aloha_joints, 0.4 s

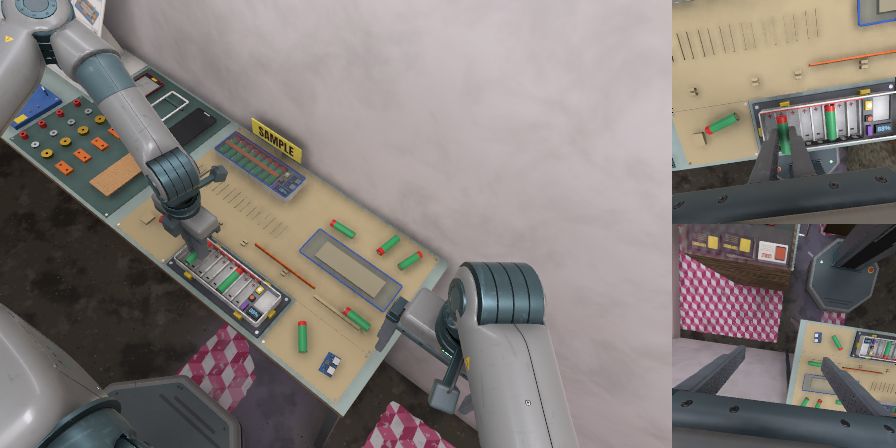R joints -11 116 28 120 -60 90 -141, 419 -433 303, 0 0 -100, 0 100 0, 128. L joints 101 25 -110 129 -92 72 102, 431 73 56, 0 0 -100, -1 -100 0, 17. Torso joints 681. Base. Camera 174 -385 949, 47 25 -84, 60 -80 9
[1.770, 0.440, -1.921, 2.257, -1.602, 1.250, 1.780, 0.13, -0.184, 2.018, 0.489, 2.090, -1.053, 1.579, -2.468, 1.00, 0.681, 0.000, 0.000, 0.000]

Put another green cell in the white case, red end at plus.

[1.729, 0.436, -1.945, 2.248, -1.654, 1.241, 1.797, 0.07, -0.185, 2.018, 0.489, 2.090, -1.053, 1.579, -2.468, 1.00, 0.681, 0.000, 0.000, 0.000]
